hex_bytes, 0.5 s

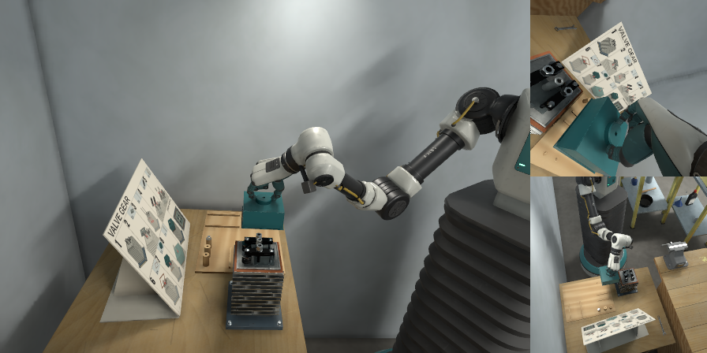R 30 438 785, -2 90 44, -100 0 -4, 24, tips 15 19 124, 15 73 125, 6 45 63, -10 42 56, -22 42 51. Base. Camera 698, 3 43 90, 100 -8 0

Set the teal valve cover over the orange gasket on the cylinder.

BFF8804717F87FE7D7E6F800800800800800800800800800800800800800800800800800800
